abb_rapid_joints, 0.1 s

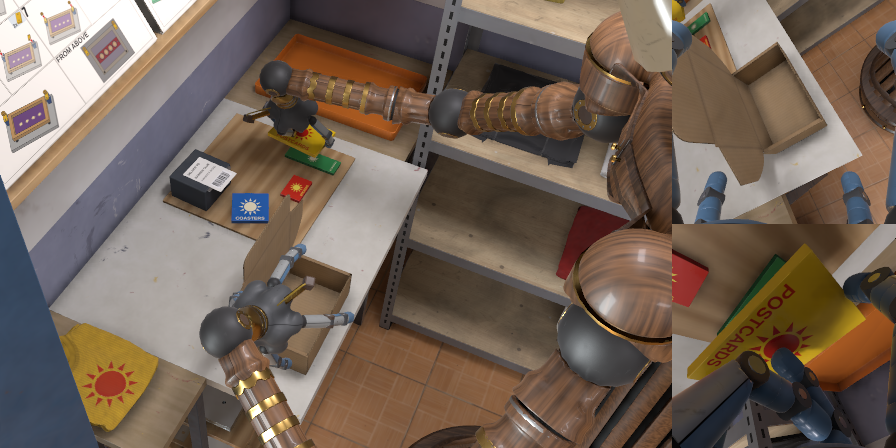R joints 48 48 -58 61 14 -97 105, 721 -622 128, -13 -41 -90, -27 -86 43, 0, tips 0 34 118, 81 0 181, 0 -2 161, -82 0 181. L joints 58 48 -84 110 93 -82 47, 561 52 313, -20 -72 -67, -98 8 20, 195, tips 0 110 179, 110 0 179, 0 -110 179, -110 0 179. Torso joints 574. Base. Camera 365 880 1555, 10 -64 -76, -97 -24 7
T_ROB_R: MoveAbsJ [48.3,47.8,-58.5,60.6,14.3,-97.4,105.3], vmax, fine, tool0;
T_ROB_R: g_MoveTo 0.0;
T_ROB_R: Set_thumb [0.0,34.0,117.6];
T_ROB_R: Set_index [81.0,-0.3,181.0];
T_ROB_R: Set_middle [0.0,-1.7,160.6];
T_ROB_R: Set_ring [-81.6,-0.3,180.9];
T_ROB_L: MoveAbsJ [58.3,48.5,-84.1,109.8,92.7,-82.4,46.9], vmax, fine, tool0;
T_ROB_L: g_MoveTo 195.4;
T_ROB_L: Set_thumb [0.0,109.7,178.8];
T_ROB_L: Set_index [109.8,0.0,178.8];
T_ROB_L: Set_middle [0.0,-109.8,178.8];
T_ROB_L: Set_ring [-109.8,0.0,178.8];
Set_torso [574.3];
Set_base [0.0,0.0,0.0];

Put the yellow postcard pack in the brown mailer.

T_ROB_R: MoveAbsJ [48.0,48.0,-58.4,60.1,14.4,-97.2,105.3], vmax, fine, tool0;
T_ROB_R: Set_thumb [0.0,34.5,120.8];
T_ROB_R: Set_index [68.6,0.0,180.9];
T_ROB_R: Set_middle [0.0,-9.7,155.4];
T_ROB_R: Set_ring [-69.1,0.0,180.8];
T_ROB_L: MoveAbsJ [58.2,48.5,-84.0,109.4,92.8,-82.4,46.7], vmax, fine, tool0;
T_ROB_L: Set_thumb [0.0,109.8,178.8];
T_ROB_L: Set_middle [0.0,-109.9,178.8];
Set_base [-1.1,0.2,0.0];
